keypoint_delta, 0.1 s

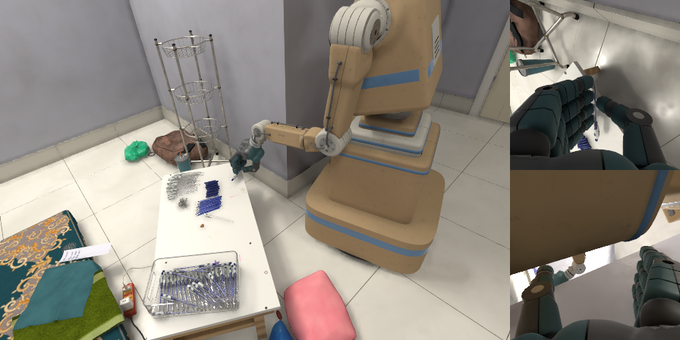R 328 640 1163, -64 -50 -58, 27 -85 44, 156, tips 0 -96 181, 43 93 184, 14 93 184, -14 93 184, -43 93 184. L -130 813 1106, -42 88 24, 77 48 -41, 3, tips 0 16 178, 43 -13 183, 14 -13 183, -14 -13 183, -43 -13 183. Camera 847, -5 60 80, 100 9 0

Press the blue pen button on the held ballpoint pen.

R500500500t500500500i500500500m500500500r500500500l500500500 L493477494513502508520508504t500488495i500508497m500507498r500507498l500507498
